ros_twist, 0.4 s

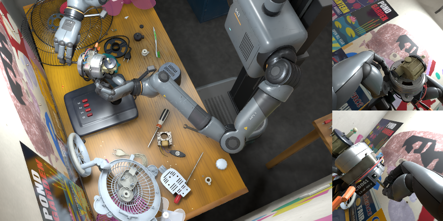R 766 -62 400, 36 37 -86, 46 73 50, 2, tips 16 38 123, 24 57 125, 6 55 124, -14 43 56. L 697 18 368, 71 -65 28, -59 -76 -26, 0, tips 18 -38 105, 24 -50 105, 6 -44 70, -13 -40 62. Base. Camera 675 587 1384, -16 -35 -93, -94 33 4

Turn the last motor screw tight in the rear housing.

right_twist: {linear: {x: 0.000, y: 0.000, z: 0.000}, angular: {x: 0.00, y: 0.00, z: 0.00}}
right_gripper: {position: 0.000}
right_thumb: {thumb_x: 0.000, thumb_y: 0.000, thumb_z: 0.000}
right_index: {index_x: 0.000, index_y: 0.000, index_z: 0.000}
right_middle: {middle_x: 0.000, middle_y: 0.000, middle_z: 0.000}
right_ring: {ring_x: 0.000, ring_y: 0.000, ring_z: 0.000}
left_twist: {linear: {x: 0.001, y: 0.001, z: 0.001}, angular: {x: 0.28, y: -0.16, z: -0.04}}
left_gripper: {position: 0.000}
left_thumb: {thumb_x: 0.002, thumb_y: -0.011, thumb_z: -0.006}
left_index: {index_x: 0.000, index_y: 0.011, index_z: -0.005}
left_middle: {middle_x: 0.000, middle_y: 0.000, middle_z: -0.007}
left_ring: {ring_x: 0.000, ring_y: -0.003, ring_z: -0.004}
cmd_vel: {linear: {x: 0.000, y: 0.000}, angular: {z: 0.000}}
